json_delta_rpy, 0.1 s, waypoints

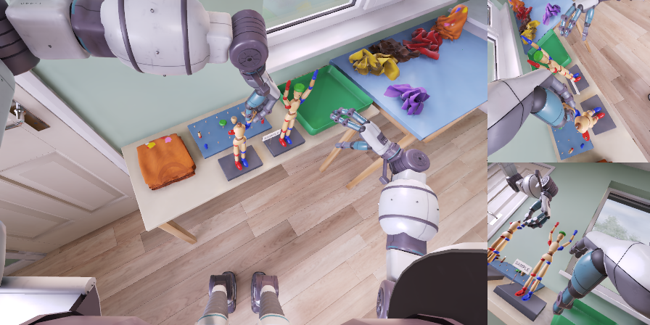R 590 -354 894, 56 66 -50, 33 38 86, 119, tips 21 -14 152, 30 130 154, 6 130 154. L 560 -22 1012, -8 38 -92, -51 78 36, 3, tips 22 -47 152, 34 -70 154, 9 -72 153. Base. Camera 122 0 1507, 48 0 -88, 1 -100 0

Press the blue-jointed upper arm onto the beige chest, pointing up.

{"right": {"position": {"x": 0.9, "y": 0.3, "z": 1.6}, "rotation": {"roll": -0.1, "pitch": 0.0, "yaw": -0.2}, "thumb": {"thumb_x": 0.0, "thumb_y": 0.1, "thumb_z": 0.0}, "index": {"index_x": 0.1, "index_y": -0.1, "index_z": 0.0}, "middle": {"middle_x": -0.1, "middle_y": -0.1, "middle_z": 0.0}}, "left": {"position": {"x": 0.5, "y": 1.2, "z": -0.9}, "rotation": {"roll": 0.0, "pitch": -0.1, "yaw": 0.0}, "grip": 0.00, "thumb": {"thumb_x": -0.1, "thumb_y": -24.9, "thumb_z": -10.5}, "index": {"index_x": -2.7, "index_y": 10.9, "index_z": -4.3}, "middle": {"middle_x": -0.8, "middle_y": 12.8, "middle_z": -5.8}}, "base": {"forward": -0.2, "left": 0.2, "turn_left": 0.0}}
